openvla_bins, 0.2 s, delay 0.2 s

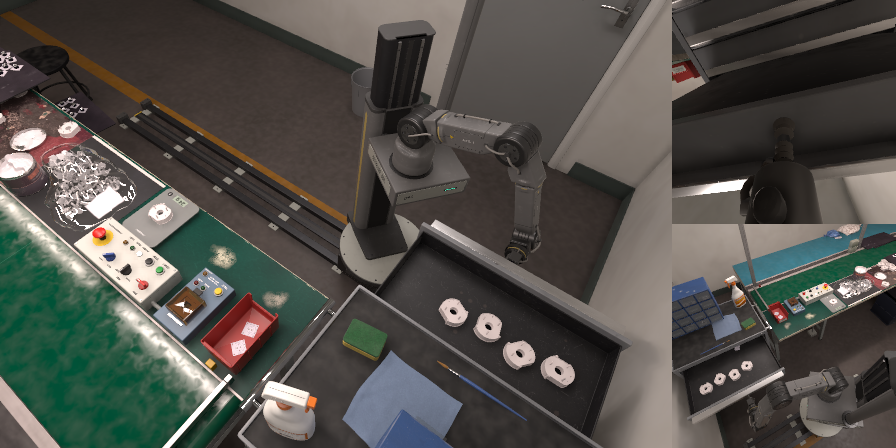R 500 168 1240, -60 63 -49, 80 50 -33, 0. Base. Camera 1192, 4 -59 -80

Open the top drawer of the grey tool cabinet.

134 122 133 128 128 128 0 128 128 128
